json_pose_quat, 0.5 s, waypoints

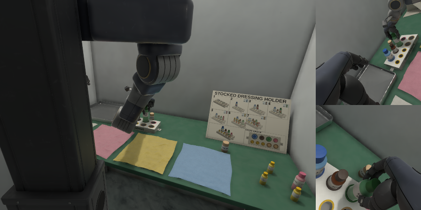R 611 -145 105, 0 0 -100, 94 -34 0, 30, tips 15 22 124, 24 67 125, 6 67 125, -10 43 56, -22 42 51. L 522 238 288, 15 -21 -97, -56 79 -26, 96, tips 15 12 123, 21 -106 124, 4 -106 125, -13 -107 122, -28 -104 102. Base. Camera -396 -202 541, 93 -2 -36, -1 -100 3
{"right": {"position": [0.611, -0.145, 0.105], "rotation": [0.000, 0.820, 0.573, -0.001], "gripper": 0.030, "thumb": [0.015, 0.022, 0.124], "index": [0.024, 0.067, 0.125], "middle": [0.006, 0.067, 0.125], "ring": [-0.010, 0.043, 0.056], "little": [-0.022, 0.042, 0.051]}, "left": {"position": [0.522, 0.238, 0.288], "rotation": [0.038, -0.299, 0.945, -0.125], "gripper": 0.096, "thumb": [0.015, 0.012, 0.123], "index": [0.021, -0.106, 0.124], "middle": [0.004, -0.106, 0.125], "ring": [-0.013, -0.107, 0.122], "little": [-0.028, -0.104, 0.102]}, "base": [0.000, 0.000, 0.000]}

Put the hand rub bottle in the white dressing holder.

{"right": {"position": [0.611, -0.145, 0.100], "gripper": 0.016, "thumb": [0.016, 0.039, 0.120], "index": [0.023, 0.060, 0.123], "middle": [0.006, 0.059, 0.122], "ring": [-0.010, 0.042, 0.056], "little": [-0.021, 0.041, 0.051]}, "left": {"position": [0.522, 0.238, 0.287]}}
